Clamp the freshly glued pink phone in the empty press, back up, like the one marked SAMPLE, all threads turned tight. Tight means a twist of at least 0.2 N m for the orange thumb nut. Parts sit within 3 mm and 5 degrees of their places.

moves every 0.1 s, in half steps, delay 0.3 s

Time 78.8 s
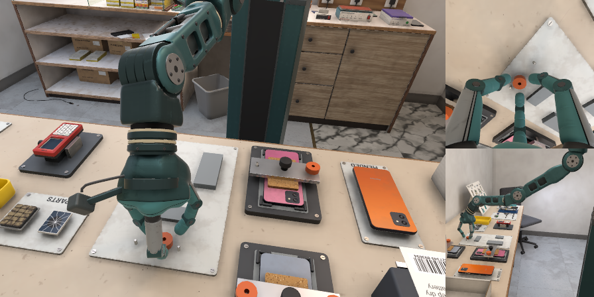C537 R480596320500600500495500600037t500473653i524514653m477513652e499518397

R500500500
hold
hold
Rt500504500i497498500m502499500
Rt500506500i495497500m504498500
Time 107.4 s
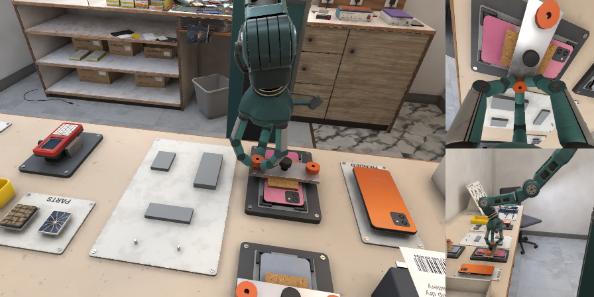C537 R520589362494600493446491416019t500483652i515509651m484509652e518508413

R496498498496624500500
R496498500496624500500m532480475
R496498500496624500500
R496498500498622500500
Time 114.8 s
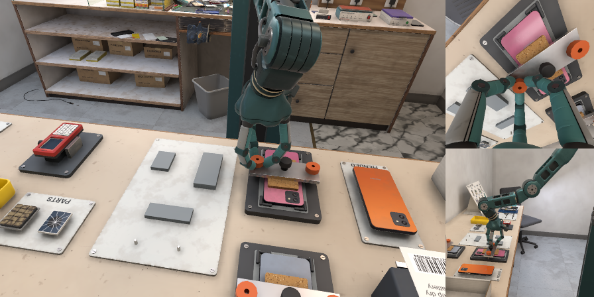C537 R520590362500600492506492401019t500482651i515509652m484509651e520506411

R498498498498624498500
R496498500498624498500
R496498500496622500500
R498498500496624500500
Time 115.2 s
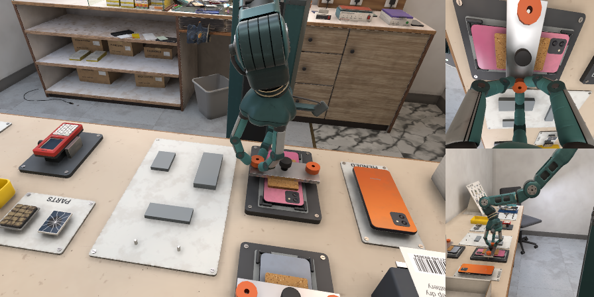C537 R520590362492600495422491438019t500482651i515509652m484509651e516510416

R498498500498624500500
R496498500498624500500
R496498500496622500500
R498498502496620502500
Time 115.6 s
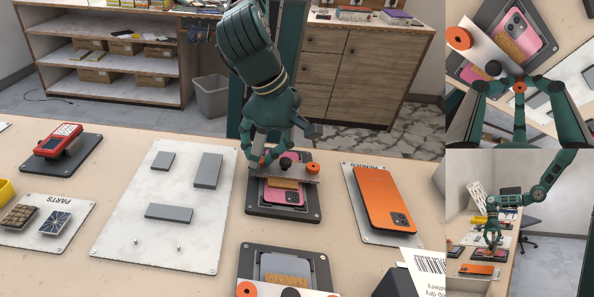C537 R520590361491600503402490518019t500482651i515509652m484509651e516516427

R498498502496616502500t500526485m531481476
R498498502496604500500
R498498500496584500500
R500498500498558500500
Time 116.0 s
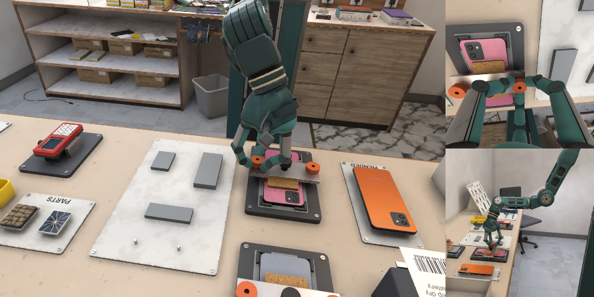C537 R520590361495599509447490584019t500482651i515509652m484509651e518520436

R500498500498530502500
hold
hold
hold
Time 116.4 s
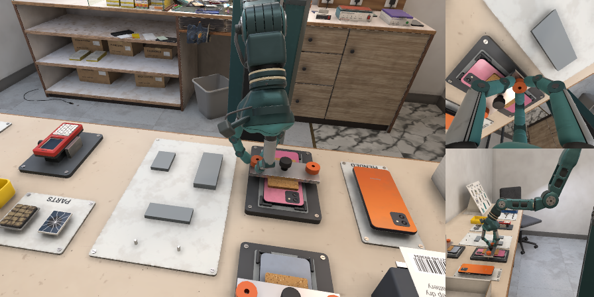C537 R520590361499600509487491599019t500482651i515509652m484509651e520521439

hold
hold
R500496500
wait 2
R500492500t500516492i479487487m520487488
R500488500500498500500t500503499i496498499m504498499
R502488500500484500500t500499500i501500500m499500500
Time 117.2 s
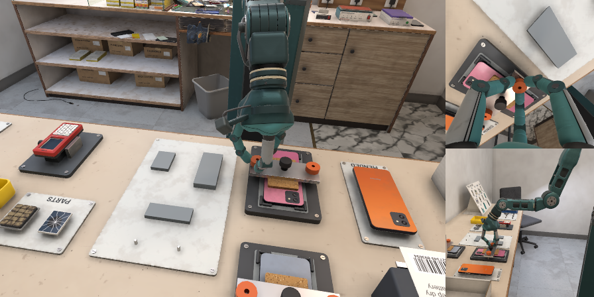C537 R520590361498600508488491599019t500482651i515509652m484510651e520521439

R502488500500466500500t500499499i501500499
R500490500500434500500t500499499i501500499m499501499
R500496502502404500500t500498499i501500499m498501499
R500500502502388500500t500497500i502501500m497502500
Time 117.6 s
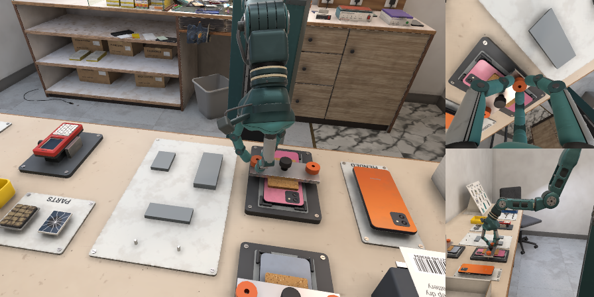C537 R520588361497600508472491596025t500480652i518510653m482511652e520521439

R500502500500382498500t500497500m498501500
R500502500500380498500i503502500
R500500500500380500500t500499501i503502500m499501501
R500498500500382500500t500499501
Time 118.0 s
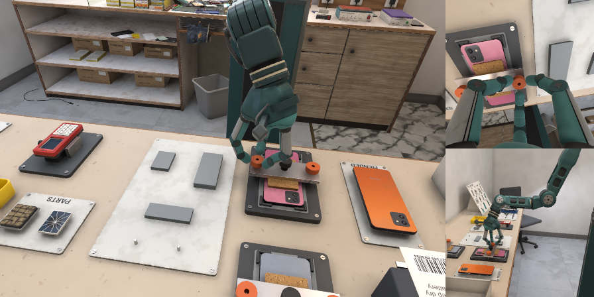C537 R520588362492600505418491557029t500477651i519511652m480512652e517519434

R500498500502382500500t500499501
R500500500502382500500t500499500
R500500500502380500500m499500500
R500500500500380500500
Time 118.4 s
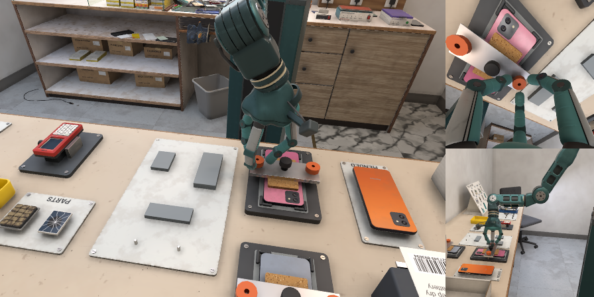C537 R520588362491600497406491467033t500475652i522513652m478513652e516514423

R498498500500382500500
R500500500502382500500
R500500500502382500500
R500500500500382500500
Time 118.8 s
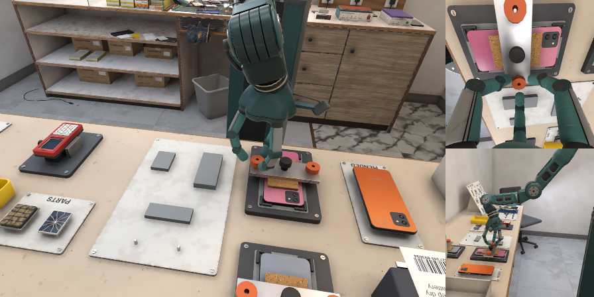C537 R520588362496600491461491408034t500474652i522513652m478513652e518508414

R500500500500380500500
R500498500500380500500
R500498500500382500500
R500500500500382502500
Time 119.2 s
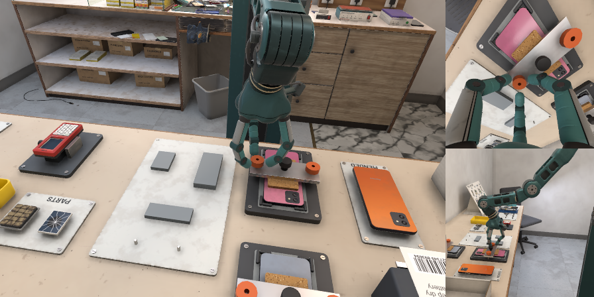C537 R520588361503600491533491406034t500474652i522513652m478513652e522508412

R500500500500384502500
R500500502500404502500
R500500502500430502500
R500500500500460500500
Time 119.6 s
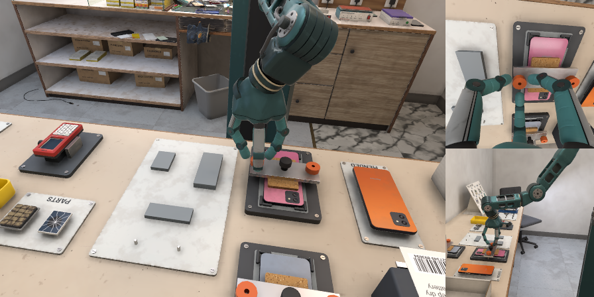C537 R520588361508600497595491469034t500474652i522513652m478513652e525512420

hold
hold
hold
hold
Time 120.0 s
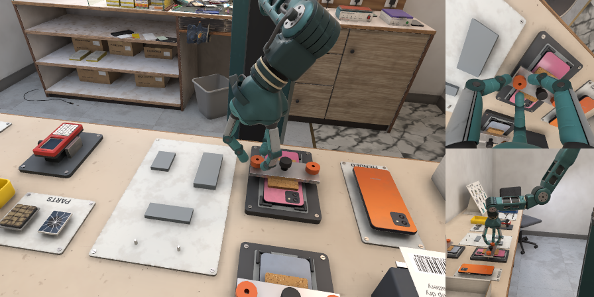C537 R520587361509600499599491493034t500474652i522513652m478513652e525515425

hold
R500502502
hold
R500502500
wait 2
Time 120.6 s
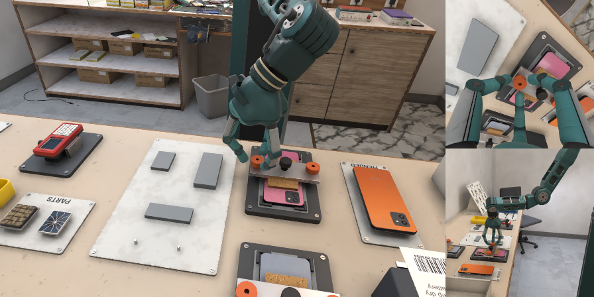C537 R520588362509600499599491493034t500474652i522513652m478513652e525515425

hold
R500506500t500504500i496498500m504497500
R500510500
R500510500500508500500t500504500i496498500m504497500
R500504500500518500500t500504500i496498500m505497500
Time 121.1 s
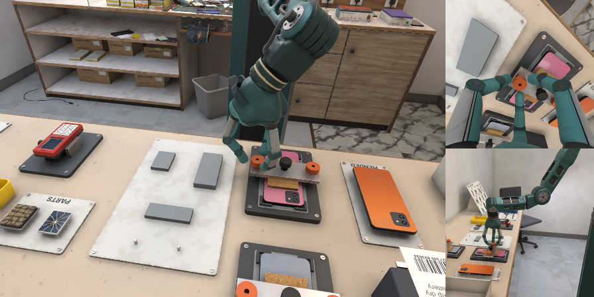C537 R520588362509600499599491493033t500475652i521512652m478512653e525515425

R500500502500538500500t500504500i499499500
R500500500500560500500t500499500m501499500
R500500500500586500500t500510495i486492493m514492492
R502500500500602500500t500519490i476486485m524486484
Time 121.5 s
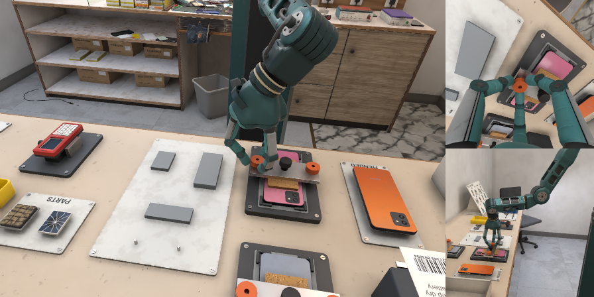C537 R520589362508600497596491475024t500480653i518510653m482510653e525514423

R500500502502612500500t500521489i474485483m526485482
R500498500500614500500t500523487i472484480m528484479
R500498500500614500500t500525486i469482477m531482477
R500498500500614500500t500526485i468482476m532481475
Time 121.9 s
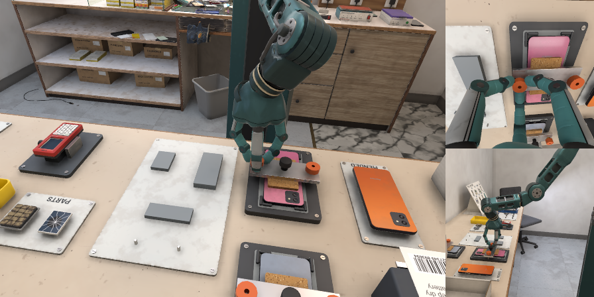C537 R520590362505600493564491424020t500481651i516509652m484509652e524509414

R500498500500614500500
R500498500500614500500
R500498498498614500500
R500498498498616500500
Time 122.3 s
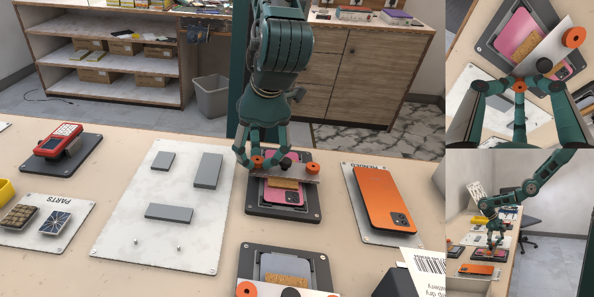C537 R520590362497600492480491402020t500482651i516509651m484509652e520506410

R500498498498614500500
R500498498498614498500
R500498498498616500500
R500498498500616500500
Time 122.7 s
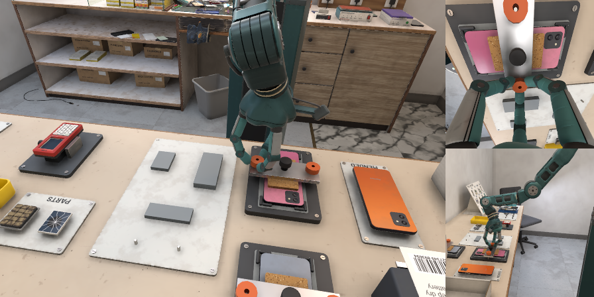C537 R520590362492600495422491439020t500482651i516509651m484509652e516510416

R500498498500616500500
R498498498498614500500
R498498500498614500500
R498498500500616502500
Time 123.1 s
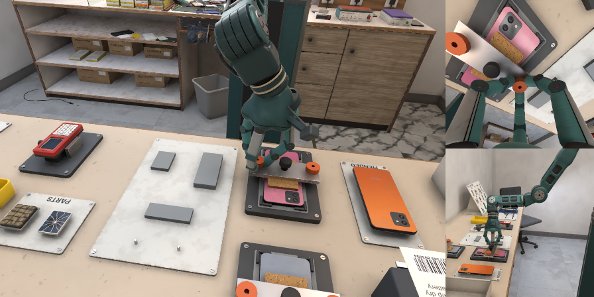C537 R520590362491600502401491514020t500482651i516509651m484509652e516516427

R498498500500616502500
R498498500498612502500
R500498500498594500500
R500498498498570500500
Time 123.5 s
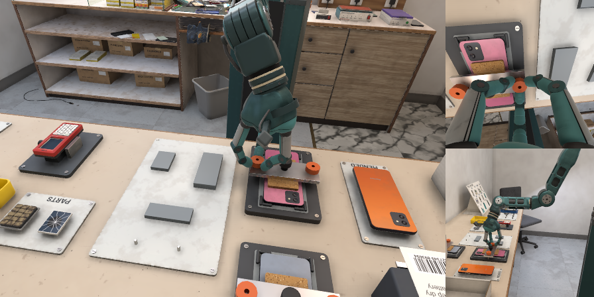C537 R520590362495600508449490585020t500482651i515509651m484509652e518520436

R500498498500540500500
R502498500500518500500
Ri472483478
hold
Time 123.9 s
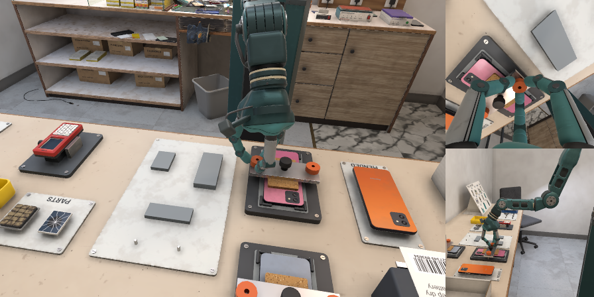C537 R519590361498600509485491599020t500482651i514508651m482510652e520521439

Rt500519490i478487485m528483482
R504494500t500507497i492495496m510494496
R504488500t500499500i501500500m499500500
R506474500t500499500
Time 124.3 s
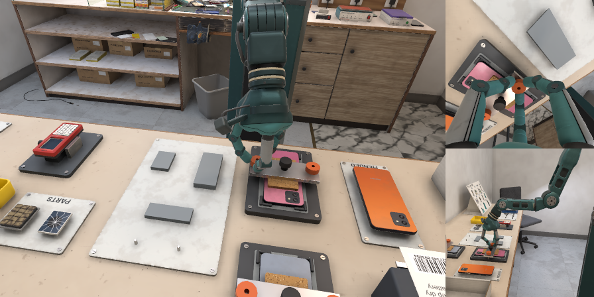C537 R519590361498600508487491599020t500482651i514508651m482510653e520521439

R506456500498500500500t500499499i501500499m499501499
R504428510488492500500t500498500i502501500m498501500
R499404524476484499500t500492501i509505501m494504500
R498402554458472500500i509505501
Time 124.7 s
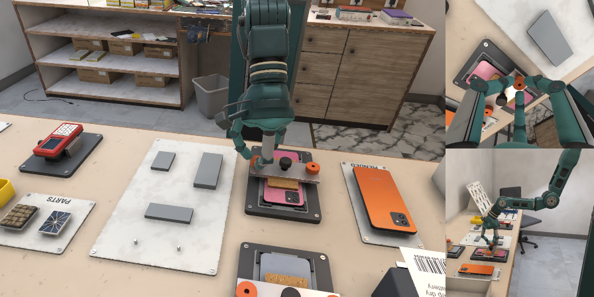C537 R520583361498600507487493599023t500480651i515509651m481511653e520521440

R499418582446464502500t500494501
R501440590444464506500
R499456576450470508500i502501500
R500478542470482507500
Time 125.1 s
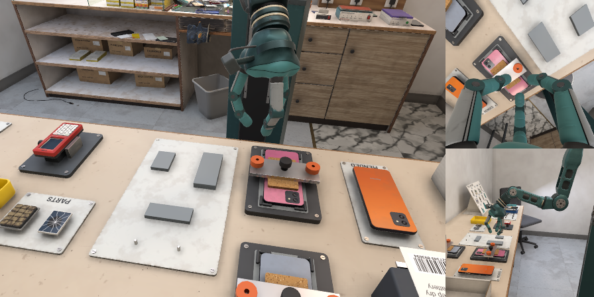C537 R520566369499598481471518594038t500472652i523513652m475514653e520524462

R500494512488492502500
R500502496498498500500
R498504498
hold
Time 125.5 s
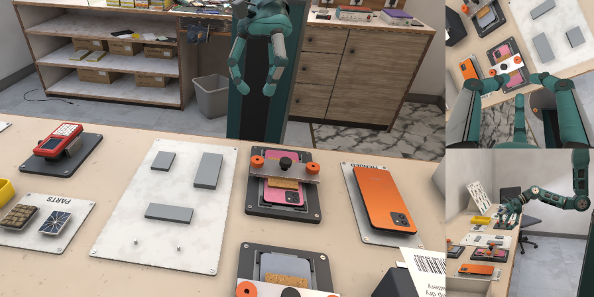C537 R520560379500590457457538582041t500471653i525514652m475515653e524522482

hold
hold
hold
hold
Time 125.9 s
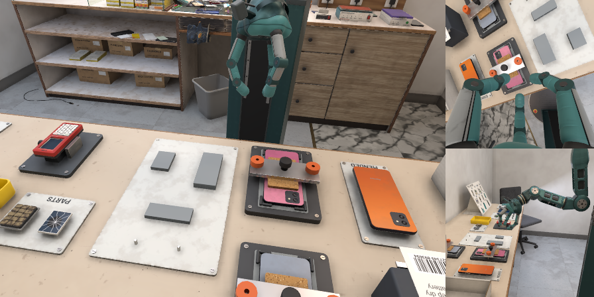C537 R520560379500591458457538582041t500471653i525514652m475515653e524522482

hold
hold
hold
hold
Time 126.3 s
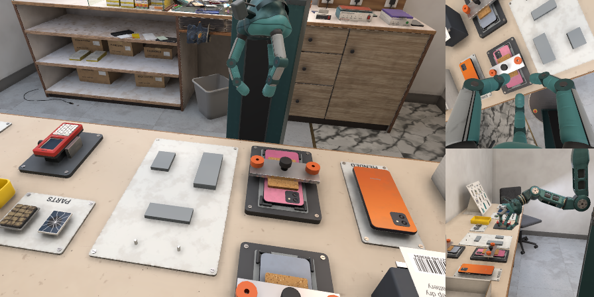C537 R520560379500591458457538582041t500471653i525514652m475515653e524522482

hold
hold
hold
hold
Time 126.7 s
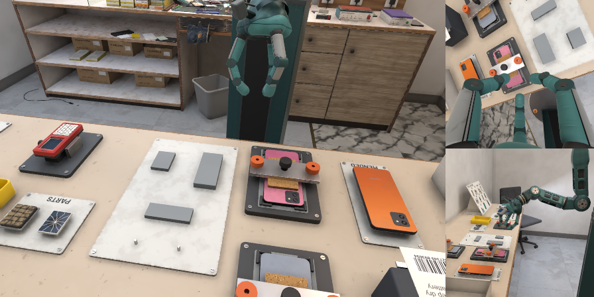C537 R520560379500591458457538582041t500471653i525514652m475515653e524522482

hold
hold
hold
hold
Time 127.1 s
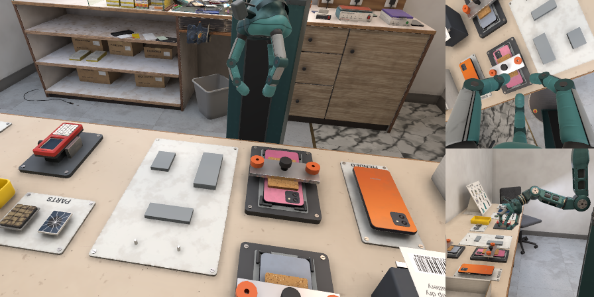C537 R520560379500591458457538582041t500471653i525514652m475515653e524522482

done
